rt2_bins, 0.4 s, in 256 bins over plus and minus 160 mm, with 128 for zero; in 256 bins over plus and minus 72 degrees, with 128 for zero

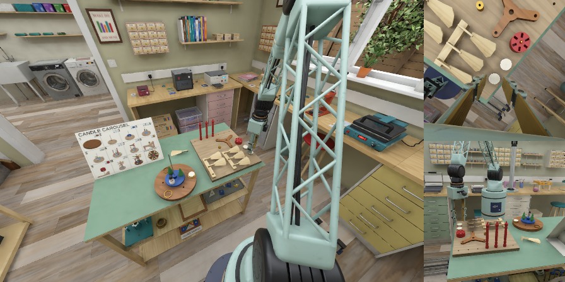R 590 -384 81, 0 0 -100, 50 -86 0, 52. Base. Camera 57 174 758, 69 -32 -65, -42 -91 0

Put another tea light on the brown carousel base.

0 128 128 123 128 128 128 180 128 128 128
